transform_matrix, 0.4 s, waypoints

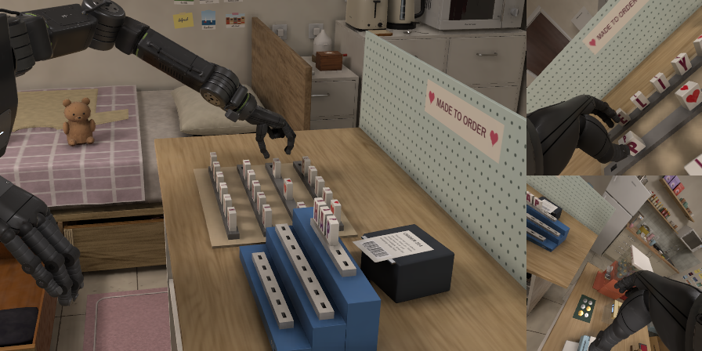R 379 -423 303, 0 0 -100, 100 0 0, 81, tips 13 -10 103, 18 89 104, 3 90 105, -11 90 102, -24 88 86. L 535 534 80, 18 5 -98, -94 -28 -19, 36, tips 12 -15 105, 20 -63 105, 5 -64 105, -9 -34 55, -18 -32 50. Base. Camera 650 -930 627, -9 92 -38, 99 10 1
right matrix: 0.000 1.000 -0.002 0.379 1.000 0.000 0.001 -0.423 0.001 -0.002 -1.000 0.303; gripper: 0.081; thumb: 0.013 -0.010 0.103; index: 0.018 0.089 0.104; middle: 0.003 0.090 0.105; ring: -0.011 0.090 0.102; little: -0.024 0.088 0.086
left matrix: 0.282 -0.942 0.182 0.535 -0.959 -0.277 0.051 0.534 0.003 -0.189 -0.982 0.080; gripper: 0.036; thumb: 0.012 -0.015 0.105; index: 0.020 -0.063 0.105; middle: 0.005 -0.064 0.105; ring: -0.009 -0.034 0.055; little: -0.018 -0.032 0.050
base: 0.000 0.000 0.000

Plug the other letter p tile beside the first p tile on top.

left matrix: 0.282 -0.942 0.182 0.536 -0.959 -0.277 0.050 0.534 0.003 -0.189 -0.982 0.056; gripper: 0.021; thumb: 0.012 -0.025 0.105; index: 0.020 -0.056 0.105; middle: 0.005 -0.057 0.105
